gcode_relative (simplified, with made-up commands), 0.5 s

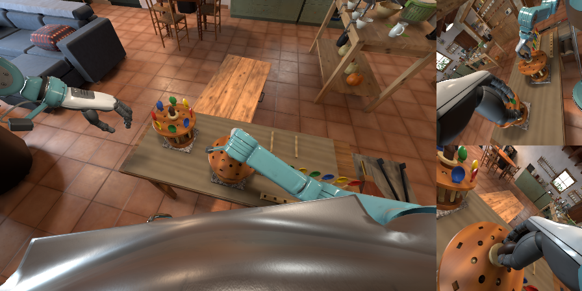R 388 -110 254, 1 0 -100, 94 -33 1, 23, tips 15 27 124, 21 65 125, 4 65 125. L 408 249 425, 0 0 -100, -39 92 0, 28, tips 15 -25 125, 22 -68 126, 4 -68 125. Base. Camera 87 -8 781, 52 -7 -85, -13 -99 0

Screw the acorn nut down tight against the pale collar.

T1 G91 G1 X-2.0 Y-0.4 Z-0.9 A0.0 B0.3 C55.5 S29.4
T1 M100 (thumb) -0.4 -3.9 0.5
T1 M100 (index) 0.0 2.6 0.1
T1 M100 (middle) -0.1 4.4 0.1
T2 G91 G1 X0.0 Y0.0 Z0.0 A0.0 B0.0 C0.0 S28.1
